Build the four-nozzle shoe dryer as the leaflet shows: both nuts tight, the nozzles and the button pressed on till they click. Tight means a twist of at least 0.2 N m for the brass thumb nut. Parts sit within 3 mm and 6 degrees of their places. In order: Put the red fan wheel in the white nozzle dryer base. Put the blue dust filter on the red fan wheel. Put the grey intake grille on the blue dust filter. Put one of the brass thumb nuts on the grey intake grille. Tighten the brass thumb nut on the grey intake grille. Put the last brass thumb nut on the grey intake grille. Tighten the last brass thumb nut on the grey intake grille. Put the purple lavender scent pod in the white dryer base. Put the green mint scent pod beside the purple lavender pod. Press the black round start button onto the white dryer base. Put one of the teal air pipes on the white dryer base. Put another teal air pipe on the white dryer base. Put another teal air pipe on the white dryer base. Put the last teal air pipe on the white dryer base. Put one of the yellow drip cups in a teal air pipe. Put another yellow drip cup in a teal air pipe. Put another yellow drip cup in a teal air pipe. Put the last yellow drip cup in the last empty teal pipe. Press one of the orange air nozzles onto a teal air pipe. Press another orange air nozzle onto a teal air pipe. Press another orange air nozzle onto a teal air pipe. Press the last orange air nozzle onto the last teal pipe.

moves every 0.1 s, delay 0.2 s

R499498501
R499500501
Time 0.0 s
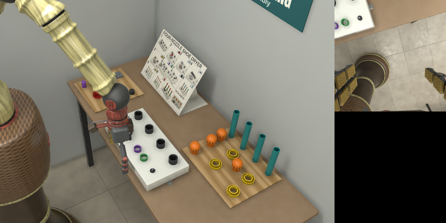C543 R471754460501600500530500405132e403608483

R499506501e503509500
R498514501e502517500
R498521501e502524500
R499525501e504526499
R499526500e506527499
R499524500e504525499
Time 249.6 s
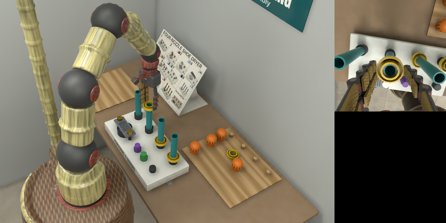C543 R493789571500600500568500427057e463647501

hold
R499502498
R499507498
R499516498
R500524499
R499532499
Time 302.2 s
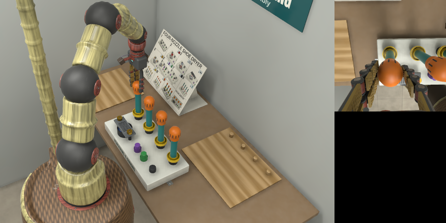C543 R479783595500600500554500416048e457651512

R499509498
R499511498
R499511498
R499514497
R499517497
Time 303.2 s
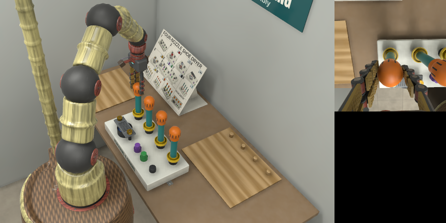C543 R479786595501600500554500416048e457654514

hold
hold
hold
hold
R498505496
R498500496500500501513
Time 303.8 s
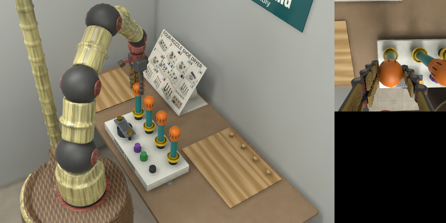C543 R479786595501600501554500416047e457654514

R498499496
hold
hold
hold
hold
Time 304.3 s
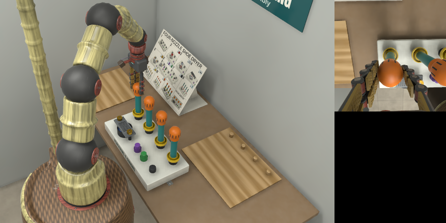C543 R479786595500600501554500416048e457653513

hold
hold
R499497499
R499491499
R499482499
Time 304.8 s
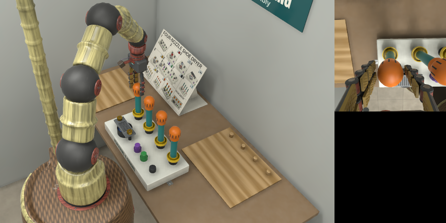C543 R479786595500600500554500416061e457653513

R500470499
R499462498500500500509
R498460494
R496464488
R493464480
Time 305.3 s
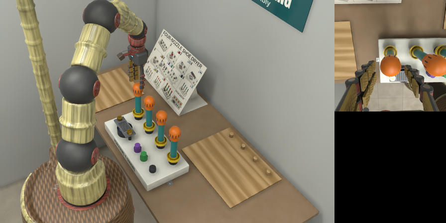C543 R478773594500600501554501416061e456647507

R491464474
R491472475
R493484481
hold
R499499497499500500500
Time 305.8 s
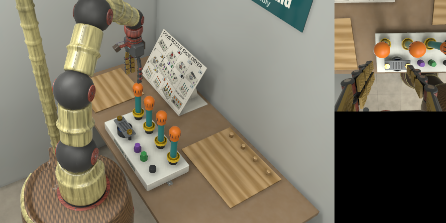C543 R475759584500600501554501416070e452637494

hold
hold
hold
hold
hold
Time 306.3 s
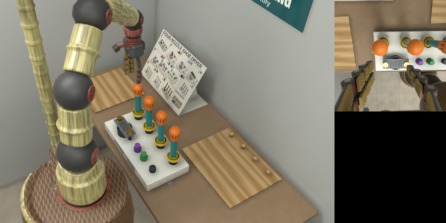C543 R475759583500600500554500416070e452637494

R499498499
hold
hold
hold
hold
hold
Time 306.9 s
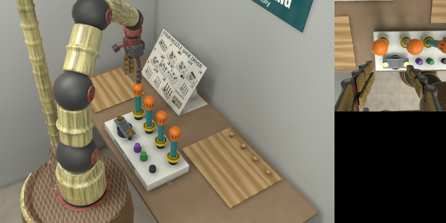C543 R475759583500600500554500416070e452637494

hold
hold
hold
hold
hold
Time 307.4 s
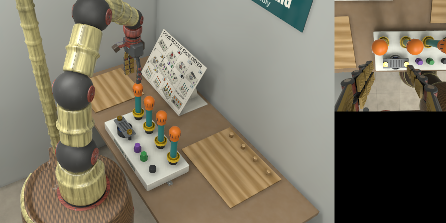C543 R475759583500600500554500416070e452637494

done
